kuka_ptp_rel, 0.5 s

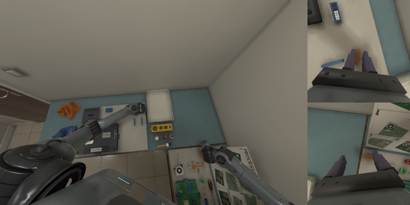R joints 45 57 -97 106 -38 -61 -21, 367 -345 178, 35 -31 -88, -64 -77 1, 80. L joints 13 23 -39 66 -23 -80 -29, 393 324 70, -5 48 -88, 99 10 0, 24. Torso joints 707. Base. Head 25 68. Camera 212 24 1015, 34 16 -93, 42 -91 0

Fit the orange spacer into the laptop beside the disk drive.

L: PTP_REL {A1 0.38, A2 -0.25, A3 -0.71, A4 -1.02, A5 0.48, A6 0.65, A7 0.02}
